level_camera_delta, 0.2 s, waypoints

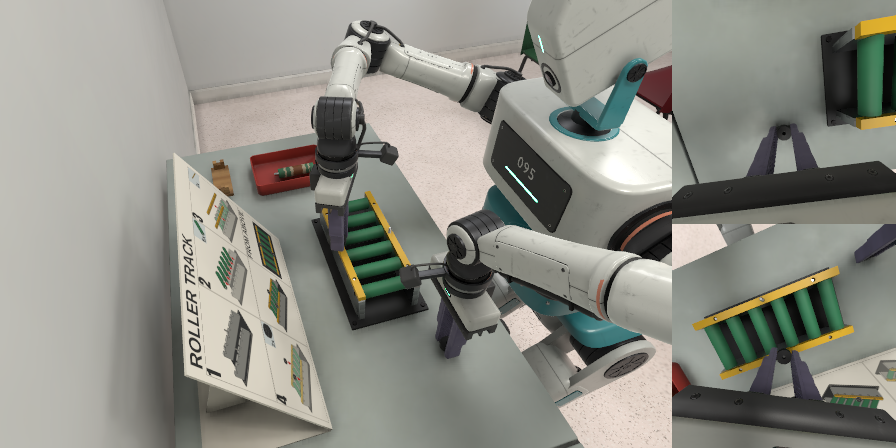R -9 608 589, 0 100 0, -22 0 -98, 26. L 174 678 403, 1 100 0, -28 0 96, 25. Base. Camera 1495, -2 70 72, 100 3 0

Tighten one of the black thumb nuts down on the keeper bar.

R500501500501555500474 L500500500500500500476 B500500500
